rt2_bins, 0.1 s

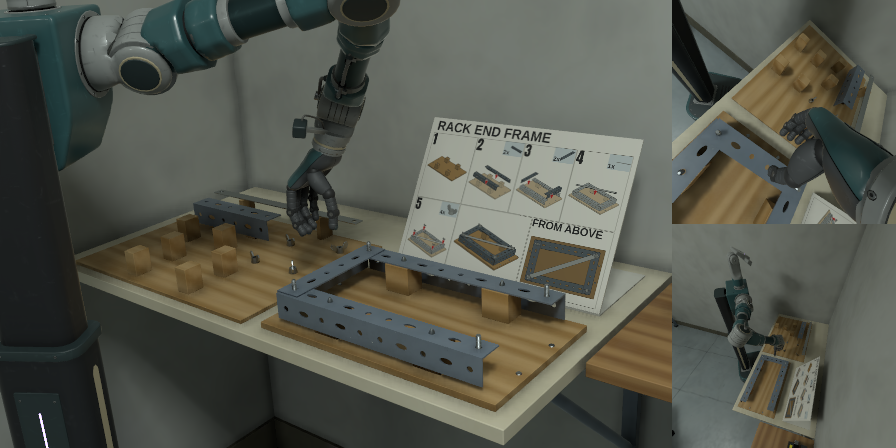R 234 -363 132, -21 -21 -95, 41 87 -29, 51, tips 16 14 124, 21 80 126, 4 80 125, -12 80 121, -28 83 109. Base. Camera -1122 -646 633, 92 17 -34, 15 -99 -7

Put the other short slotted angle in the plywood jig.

0 146 141 128 128 128 147 121 128 128 128 128 128 128 128 128 128 128 128 128 128 128 128 128 128 128
